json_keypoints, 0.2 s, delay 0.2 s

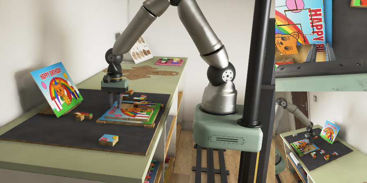R 486 74 836, 0 0 -100, 100 0 0, 24. Camera 124 1250 1242, 21 -94 -26, -98 -22 0
{"arm": {"points": [486.4, 73.7, 955.8, 463.8, 73.7, 835.9, 507.9, 73.9, 835.7]}}

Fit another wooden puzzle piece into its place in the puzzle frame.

{"arm": {"points": [487.3, 73.8, 954.8, 457.3, 73.8, 834.9, 516.4, 74.2, 834.6]}}
